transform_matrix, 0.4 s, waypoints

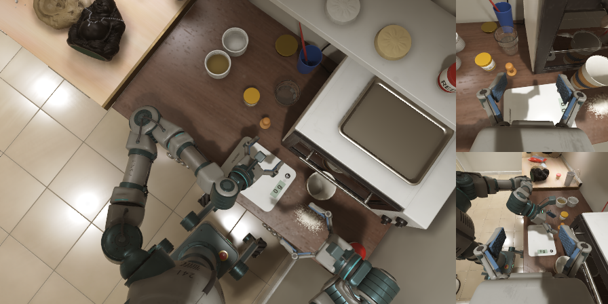R 387 -35 1246, -7 90 -42, 99 9 4, 96. L 496 130 1038, 83 -2 -56, -2 -100 0, 90. Camera 324 126 2128, 8 8 -99, 70 -71 0
right matrix: -0.078 0.995 -0.067 0.387 0.416 0.094 0.904 -0.035 0.906 0.043 -0.421 1.246; gripper: 0.096
left matrix: 0.561 -0.024 0.828 0.496 -0.013 -1.000 -0.020 0.130 0.828 0.000 -0.561 1.038; gripper: 0.090

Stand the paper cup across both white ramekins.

right matrix: -0.079 0.995 -0.067 0.387 0.415 0.093 0.905 -0.036 0.906 0.044 -0.420 1.246
left matrix: 0.469 -0.145 0.871 0.467 -0.068 -0.989 -0.128 -0.019 0.881 0.001 -0.474 1.026; gripper: 0.095
